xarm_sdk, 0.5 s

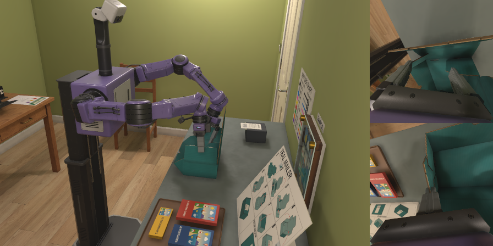R 529 -110 139, 12 -22 -97, -2 98 -22, 2. L 503 127 89, -32 -20 -93, 89 -40 -22, 93. Base. Camera 694 -1317 795, -18 90 -40, 98 21 2
right.set_servo_cartesian([528.5, -110.4, 139.2, -167.2, 6.5, -177.1])
right.set_gripper_position(16)
left.set_servo_cartesian([502.5, 126.8, 88.8, -166.7, 17.8, 69.8])
left.set_gripper_position(839)
base.move(0.0, 0.0, 0.0)

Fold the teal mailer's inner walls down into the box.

right.set_servo_cartesian([530.7, -109.3, 133.0, -167.7, 7.0, -176.1])
right.set_gripper_position(4)
left.set_servo_cartesian([507.7, 120.1, 79.1, -169.5, 16.7, 73.0])
left.set_gripper_position(739)
